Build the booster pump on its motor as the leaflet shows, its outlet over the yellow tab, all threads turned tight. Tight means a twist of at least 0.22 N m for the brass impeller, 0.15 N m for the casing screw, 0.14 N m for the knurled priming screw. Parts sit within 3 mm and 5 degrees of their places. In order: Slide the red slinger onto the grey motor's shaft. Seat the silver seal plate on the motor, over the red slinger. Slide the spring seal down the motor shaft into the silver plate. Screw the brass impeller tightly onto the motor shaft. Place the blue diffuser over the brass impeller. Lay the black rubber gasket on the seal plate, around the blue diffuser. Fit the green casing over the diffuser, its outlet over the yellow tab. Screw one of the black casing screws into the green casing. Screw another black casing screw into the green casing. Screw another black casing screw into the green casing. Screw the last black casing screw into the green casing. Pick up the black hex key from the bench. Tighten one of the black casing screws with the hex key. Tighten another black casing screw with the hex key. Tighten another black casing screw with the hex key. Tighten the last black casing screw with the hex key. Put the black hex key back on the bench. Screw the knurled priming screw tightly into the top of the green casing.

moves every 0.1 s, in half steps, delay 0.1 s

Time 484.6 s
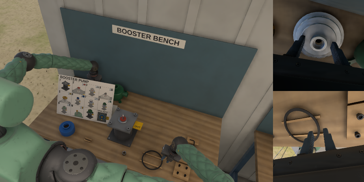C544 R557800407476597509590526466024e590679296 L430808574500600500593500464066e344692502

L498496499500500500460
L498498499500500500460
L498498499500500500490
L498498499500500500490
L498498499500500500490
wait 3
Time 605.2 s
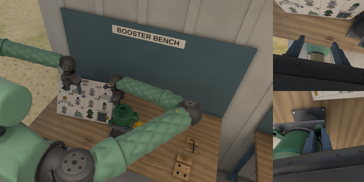C544 R483767483504600491523508597019e569683401 L415736487500600500594500465068e291657491

R499488497
R498470499
R498442499
R499412497500498500500
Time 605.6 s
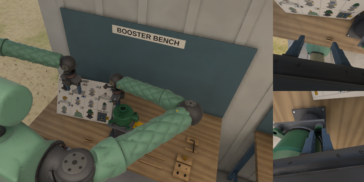C544 R483765483504599491523508597018e569682401 L415736487500600500593500465068e291657491

R510396490499488502512
R525402474501472503500e518456474
R549424454499452504500e535466446
R570456434498432506500e545482420
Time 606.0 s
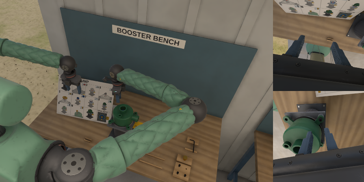C544 R485746481504600491514508599030e572674397 L415736487500600500593500465068e291657491

R580484422497422508500e550502406 L502498497
R585496418499418509500e548506395 Le509506504
R585504418500418507500e544508394
R584516420500420507500e538514392
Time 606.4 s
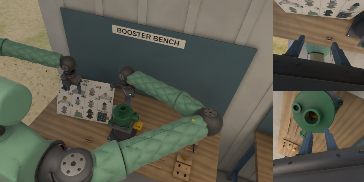C544 R501740466503600492462508592030e583671377 L415736487500600500594500465068e291656491

R580524422498420506500e532514396
R575538426499424504500e524516402
R574546427501424506500
R572548431501428506500
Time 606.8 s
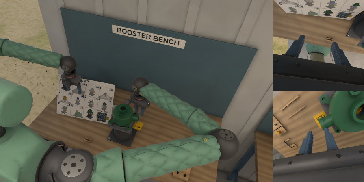C544 R519746450502600494417505556030e591673352 L415736487500600500594500465068e291657491

R572554431499428504500
R569552431501428503500
R569552431501428503500
R570552429501428503500
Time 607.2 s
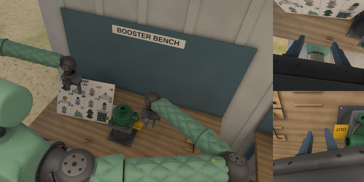C544 R534758436501600495400502507030e593677330 L415736487500600500594500465068e291656491

R569552431502428504500e497500420
R572552431502428504500
R571550432501428503500
R571554428501426503500
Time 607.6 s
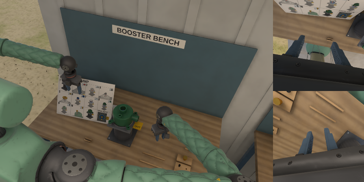C544 R550769422501600497410499457030e593677310 L415736487500600500594500465068e291657491

R569554431502428501500
R570554429502428501500
R572552431502426501500
R573552429502426501500
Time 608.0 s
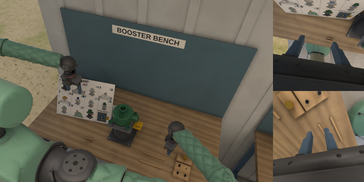C544 R565781407500600498444499417030e590678294 L415736487500600500594500465068e291657491

R569550431503428502500
R567548434502432501500
R560544441502440501500
R545532456503454499500
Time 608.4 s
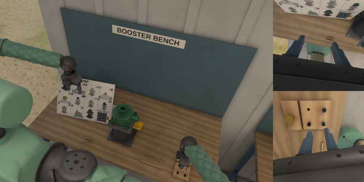C544 R581793393499600499492499400030e586677282 L415736487500600500594500465068e291657491

R525516474501470498500
R511504488
hold
hold
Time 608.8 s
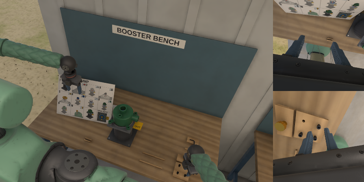C544 R588798387500600500516500401030e585676278 L415736487500600500594500465068e291657491

hold
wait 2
R496496499
R494496501
hold
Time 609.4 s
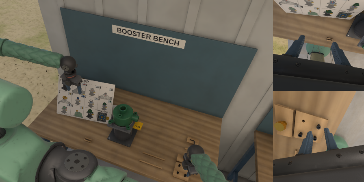C544 R587798387500600500516500401030e585676278 L415736487500600500593500465068e291657491

hold
hold
R499510497
R498524496
R498538496
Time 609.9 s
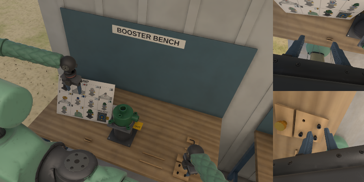C544 R587799387500600500516500401030e585677279 L415736487500600500594500465068e291657491

R498540499
R498534499
R498520499
hold
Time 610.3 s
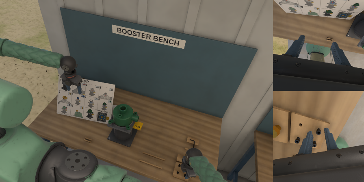C544 R587807387500600500516500401030e587678283 L415736487500600500594500465068e291657491

hold
R496496499500498500470
hold
hold
